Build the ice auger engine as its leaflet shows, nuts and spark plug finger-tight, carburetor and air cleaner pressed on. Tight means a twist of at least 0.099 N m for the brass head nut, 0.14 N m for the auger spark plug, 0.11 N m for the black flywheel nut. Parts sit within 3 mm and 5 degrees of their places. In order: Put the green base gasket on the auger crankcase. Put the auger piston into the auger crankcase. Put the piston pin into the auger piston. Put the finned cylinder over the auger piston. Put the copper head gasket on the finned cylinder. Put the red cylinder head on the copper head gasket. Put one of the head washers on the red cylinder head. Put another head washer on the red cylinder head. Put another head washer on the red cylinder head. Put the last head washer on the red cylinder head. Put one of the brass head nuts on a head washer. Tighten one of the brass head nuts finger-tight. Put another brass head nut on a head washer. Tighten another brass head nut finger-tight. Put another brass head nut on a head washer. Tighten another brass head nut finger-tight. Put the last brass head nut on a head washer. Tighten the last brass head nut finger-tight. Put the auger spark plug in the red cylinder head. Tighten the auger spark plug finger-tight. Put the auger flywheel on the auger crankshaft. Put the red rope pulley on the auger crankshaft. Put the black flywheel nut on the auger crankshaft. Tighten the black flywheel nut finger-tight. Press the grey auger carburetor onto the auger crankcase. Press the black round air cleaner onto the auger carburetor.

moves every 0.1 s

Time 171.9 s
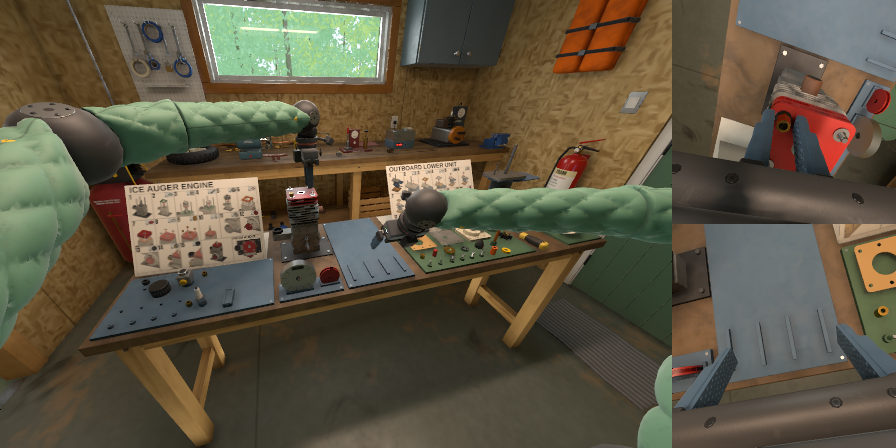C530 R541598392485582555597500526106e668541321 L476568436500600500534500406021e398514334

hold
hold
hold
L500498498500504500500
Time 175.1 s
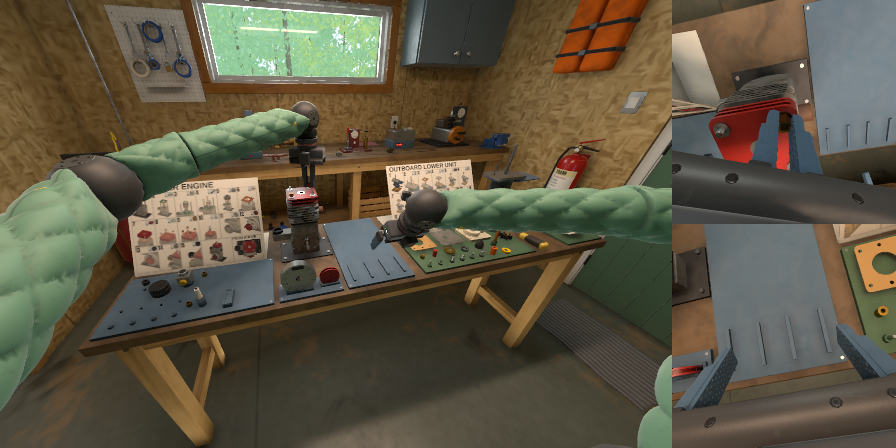C530 R541598392485582555597500526106e668541321 L476569436500600500599500483012e396533338

hold
L499498498500500500510
L499498498500500500509
hold
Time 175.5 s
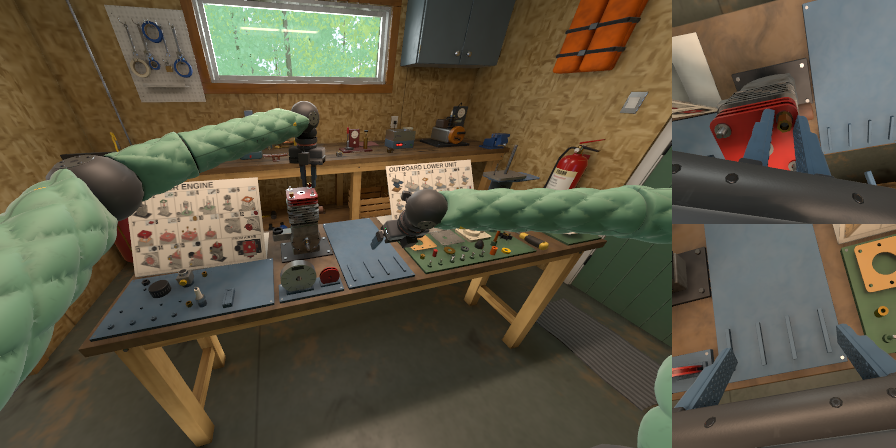C530 R541598392485582555597500526106e668541321 L476569436500600500598500482022e395533338

hold
L500499499500496500500
L500499499500477500500e510498503
L499498499500456500500
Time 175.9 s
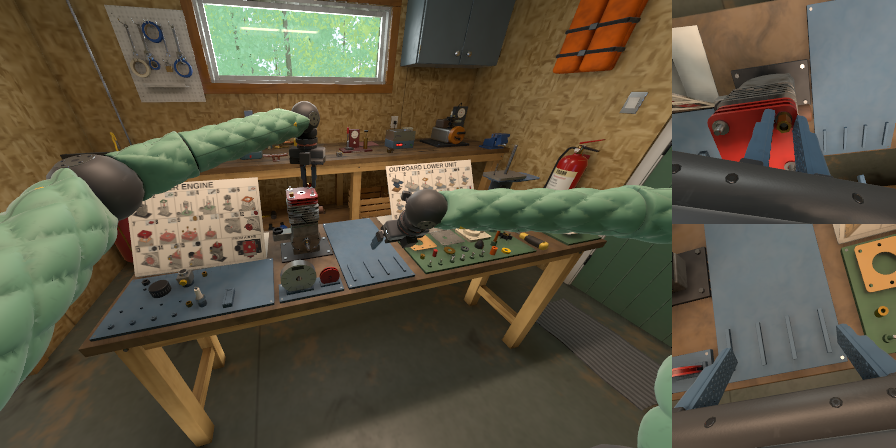C530 R541598392485582555597500526106e668541321 L476569436500600500600500497021e396532338

L499497498500446500500
L499498498500443500500
L499499499500443500500
L500498499500443500500
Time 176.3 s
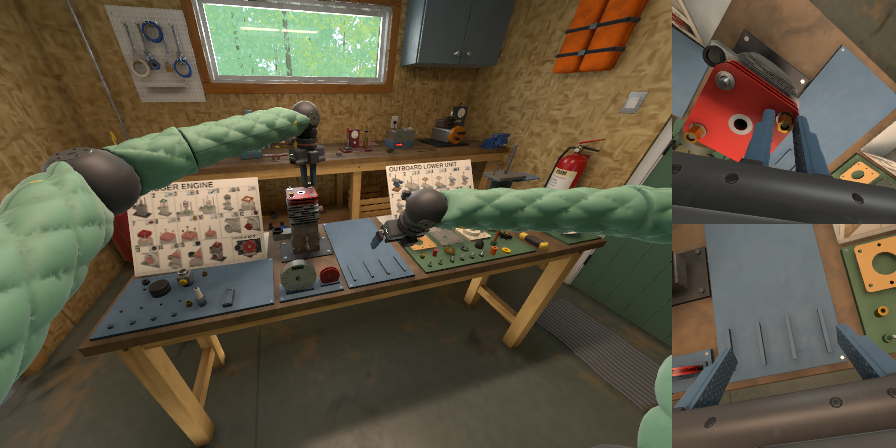C530 R541598392485582555597500526106e668541321 L476568436500600500571501570021e396530338

L500498498500443500500
L499498498501443500500
L499498498501444500500
L499498498500444500500
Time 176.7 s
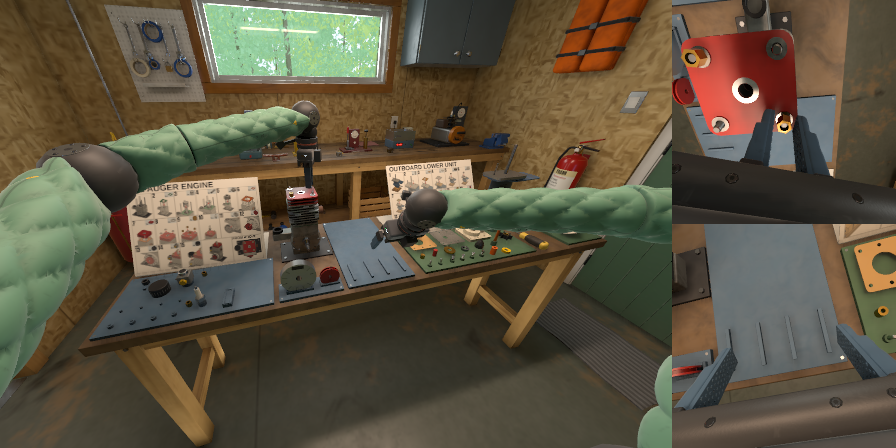C530 R541598392485582555597500526106e668541321 L476568436500600500495500600021e396528337

L499498499500444500500
L499498499500444500500
L500498499500444500500
L500499498500444500500e509496502
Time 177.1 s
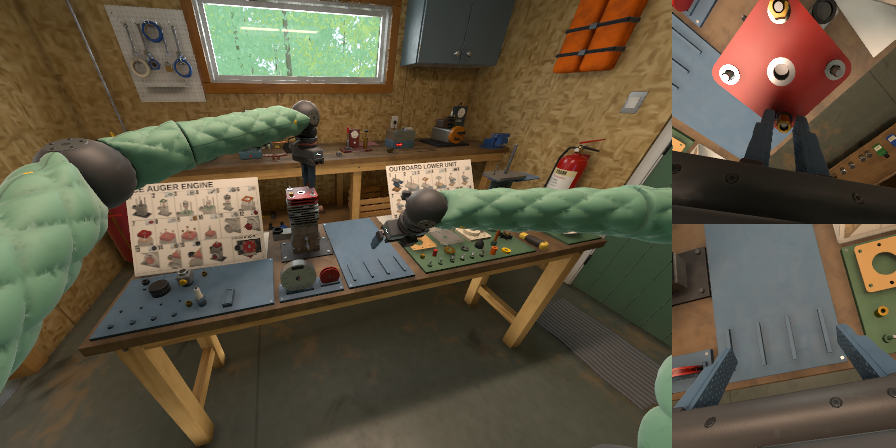C530 R541598392485582555597500526106e668541321 L476568436500600499423500564021e396526337

L499499498501443500500
L499498498501444500500
L499498499500443500500
L499498499500443500500
